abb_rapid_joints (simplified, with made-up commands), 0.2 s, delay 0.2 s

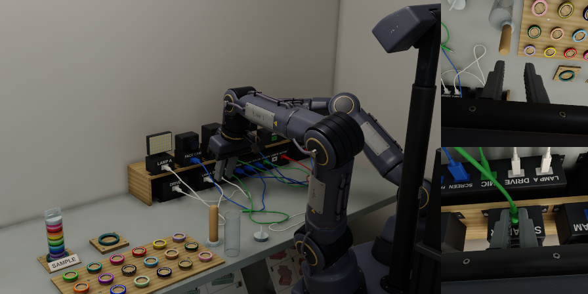R joints -17 59 21 48 -58 60 42, 713 1 938, 56 0 -83, 0 100 -1, 9. L joints -1 -18 4 108 -20 74 4, 336 290 1048, 31 -1 -95, 1 100 0, 25. Torso joints 398. Base. Camera -702 1105 1593, 74 -58 -34, -61 -79 0
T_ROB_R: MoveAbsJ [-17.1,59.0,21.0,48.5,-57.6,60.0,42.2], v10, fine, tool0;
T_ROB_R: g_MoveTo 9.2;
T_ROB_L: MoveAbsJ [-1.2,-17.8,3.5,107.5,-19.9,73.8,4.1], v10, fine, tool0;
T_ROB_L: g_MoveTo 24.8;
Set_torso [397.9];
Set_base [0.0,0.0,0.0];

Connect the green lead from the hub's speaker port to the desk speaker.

T_ROB_R: MoveAbsJ [-17.0,60.4,20.8,46.2,-57.9,59.1,41.2], v50, fine, tool0;
T_ROB_R: g_MoveTo 0.0;
T_ROB_L: MoveAbsJ [-1.2,-17.6,3.5,107.5,-19.9,73.8,4.0], v10, fine, tool0;
Set_base [0.2,0.0,0.0];
